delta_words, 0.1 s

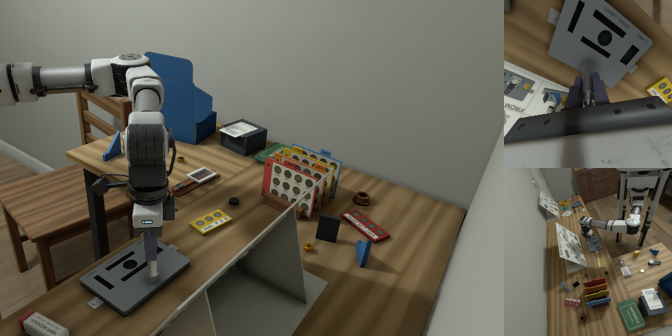R -148 515 594, 0 100 0, -17 0 99, 17. Base. Camera 606, 4 48 88, 100 -9 0

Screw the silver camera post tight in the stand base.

R right 0 cw 30 close 17
